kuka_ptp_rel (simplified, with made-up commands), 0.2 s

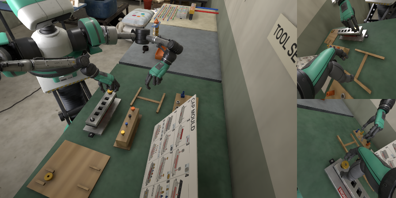R joints 121 12 -107 122 71 -43 58, 303 155 98, 0 0 -100, 41 91 0, 46, tips 15 17 125, 23 78 126, 6 78 125, -10 41 63, -22 40 56. L joints 60 77 -40 92 118 -94 -74, 436 366 135, -1 0 -100, 0 100 0, 63, tips 15 -8 125, 23 -85 126, 6 -86 126, -10 -40 66, -21 -39 59. Torso joints 231. Base. Camera 968 -104 702, -56 46 -70, 60 80 4

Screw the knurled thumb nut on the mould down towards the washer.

R: PTP_REL {A1 0.07, A2 0.01, A3 0.10, A4 -0.14, A5 0.31, A6 -0.01, A7 -0.26}
R: GRIP(45.7)
R: SET_ring({ring_x 0.1, ring_y 0.1, ring_z 1.2})
R: SET_little({little_x -0.2, little_y -0.1, little_z 1.2})
L: GRIP(62.6)
